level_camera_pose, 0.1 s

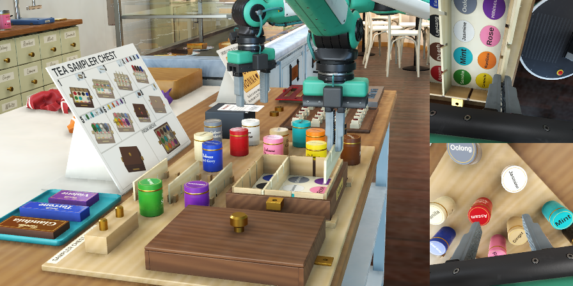R 80 313 1562, 0 100 -1, 83 0 56, 61. L 209 321 1164, 0 100 0, 95 0 -31, 3. Base. Camera 451, -1 26 97, 100 3 0
R520578641500600499583500556061 L552580541500600500595500469003 B500500500

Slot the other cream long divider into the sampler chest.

L542580548500600501595500469000
